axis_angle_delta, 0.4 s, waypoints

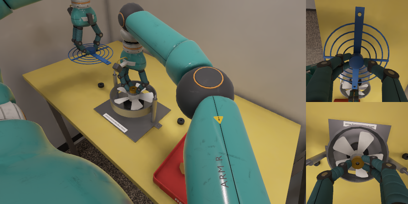R 443 243 111, 0 0 -100, -16 99 0, 21, tips 0 -19 145, 12 18 146, -12 19 146. L 436 474 182, 1 0 -100, 100 2 1, 26, tips 0 22 145, 12 -20 146, -12 -21 146. Base. Camera 111 -101 488, 58 44 -68, 65 -76 7

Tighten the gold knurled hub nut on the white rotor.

right position: 0.0 0.1 0.0; rotation: 0.01 0.00 -1.00 51.3; gripper: 0.5; thumb: 0.0 2.2 -1.0; index: 0.0 -1.5 -0.6; middle: 0.0 -1.7 -0.6
left position: 0.0 0.0 0.0; gripper: 1.1; thumb: 0.0 -1.7 -0.6; index: 0.0 1.4 -0.5; middle: 0.0 1.6 -0.5
base: 0.0 0.0 0.0
